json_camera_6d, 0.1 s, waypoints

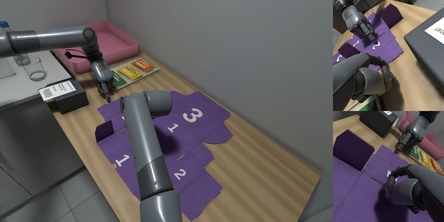R -110 61 693, -6 72 69, -55 -60 57, 0, tips 36 77 95, 30 111 120, 6 40 65, -13 38 59. L -281 -88 827, -11 69 72, -69 -58 45, 0, tips 35 -77 94, 30 -110 120, 6 -40 65, -13 -37 59. Base. Camera 551, 8 -71 -70
{"right": {"position": [-0.110, 0.061, 0.693], "rotation": [-0.830, 0.348, -0.437, -0.555, -0.602, 0.574], "gripper": 0.000, "thumb": [0.036, 0.077, 0.095], "index": [0.030, 0.111, 0.120], "middle": [0.006, 0.040, 0.065], "ring": [-0.013, 0.038, 0.059]}, "left": {"position": [-0.281, -0.088, 0.827], "rotation": [-0.720, 0.446, -0.531, -0.686, -0.576, 0.446], "gripper": 0.000, "thumb": [0.035, -0.077, 0.094], "index": [0.030, -0.110, 0.120], "middle": [0.006, -0.040, 0.065], "ring": [-0.013, -0.037, 0.059]}, "base": [0.000, 0.000, 0.000]}

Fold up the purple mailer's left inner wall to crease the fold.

{"right": {"position": [-0.109, 0.068, 0.698], "rotation": [-0.839, 0.336, -0.429, -0.543, -0.584, 0.604], "gripper": 0.001, "thumb": [0.036, 0.077, 0.095], "index": [0.030, 0.107, 0.121], "middle": [0.006, 0.040, 0.065], "ring": [-0.013, 0.038, 0.059]}, "left": {"position": [-0.276, -0.081, 0.825], "rotation": [-0.719, 0.442, -0.537, -0.686, -0.576, 0.444], "gripper": 0.000, "thumb": [0.035, -0.077, 0.095], "index": [0.029, -0.110, 0.121], "middle": [0.006, -0.040, 0.065], "ring": [-0.013, -0.038, 0.059]}, "base": [0.000, 0.000, 0.000]}
